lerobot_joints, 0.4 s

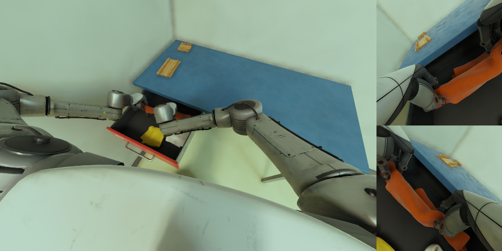R joints 66 -4 -99 79 24 -79 109, 528 237 67, 5 0 -100, 99 10 5, 0, tips 18 47 132, 26 63 135, 4 63 135, -11 56 131. L joints 32 78 -79 106 3 -27 88, 549 424 66, 4 0 -100, -99 12 -4, 0, tips 17 -41 135, 25 -57 136, 7 -57 137, -11 -52 132. Torso joints 795. Base. Head 14 60. Camera 120 20 728, 48 12 -87, 24 -97 0
{"right_j1.pos": 66.1, "right_j2.pos": -3.6, "right_j3.pos": -99.1, "right_j4.pos": 79.0, "right_j5.pos": 23.7, "right_j6.pos": -78.7, "right_j7.pos": 109.3, "right_grip.pos": 0, "right_thumb_x.pos": 18.1, "right_thumb_y.pos": 46.9, "right_thumb_z.pos": 131.8, "right_index_x.pos": 25.5, "right_index_y.pos": 62.8, "right_index_z.pos": 135.5, "right_middle_x.pos": 3.9, "right_middle_y.pos": 63.5, "right_middle_z.pos": 135.5, "right_ring_x.pos": -11.2, "right_ring_y.pos": 56.4, "right_ring_z.pos": 131.0, "left_j1.pos": 31.7, "left_j2.pos": 78.5, "left_j3.pos": -79.4, "left_j4.pos": 105.6, "left_j5.pos": 2.8, "left_j6.pos": -26.5, "left_j7.pos": 88.3, "left_grip.pos": 0, "left_thumb_x.pos": 17.0, "left_thumb_y.pos": -41.5, "left_thumb_z.pos": 134.7, "left_index_x.pos": 25.0, "left_index_y.pos": -57.5, "left_index_z.pos": 136.2, "left_middle_x.pos": 7.4, "left_middle_y.pos": -56.6, "left_middle_z.pos": 136.9, "left_ring_x.pos": -11.1, "left_ring_y.pos": -51.7, "left_ring_z.pos": 131.6, "t1.pos": 794.5, "forward.pos": 0.0, "left.pos": 0.0, "turn_left.pos": 0.0, "pan.pos": 14.1, "tilt.pos": 59.9}

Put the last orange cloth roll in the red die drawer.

{"right_j1.pos": 65.4, "right_j2.pos": -5.3, "right_j3.pos": -100.8, "right_j4.pos": 75.8, "right_j5.pos": 23.2, "right_j6.pos": -77.2, "right_j7.pos": 110.7, "right_grip.pos": 0, "right_thumb_x.pos": 25.0, "right_thumb_y.pos": 90.3, "right_thumb_z.pos": 101.8, "right_index_x.pos": 19.5, "right_index_y.pos": 32.5, "right_index_z.pos": 119.4, "right_middle_x.pos": 5.2, "right_middle_y.pos": 45.8, "right_middle_z.pos": 126.5, "right_ring_x.pos": -11.2, "right_ring_y.pos": 57.2, "right_ring_z.pos": 130.9, "left_j1.pos": 30.5, "left_j2.pos": 77.0, "left_j3.pos": -78.8, "left_j4.pos": 102.6, "left_j5.pos": 1.7, "left_j6.pos": -24.5, "left_j7.pos": 88.2, "left_grip.pos": 0, "left_thumb_x.pos": 26.0, "left_thumb_y.pos": -94.4, "left_thumb_z.pos": 99.7, "left_index_x.pos": 17.8, "left_index_y.pos": -25.0, "left_index_z.pos": 117.6, "left_middle_x.pos": 4.7, "left_middle_y.pos": -37.4, "left_middle_z.pos": 125.5, "left_ring_x.pos": -11.1, "left_ring_y.pos": -51.7, "left_ring_z.pos": 131.7, "t1.pos": 795.8, "forward.pos": 0.1, "left.pos": 0.0, "turn_left.pos": 0.0, "pan.pos": 14.0, "tilt.pos": 59.9}
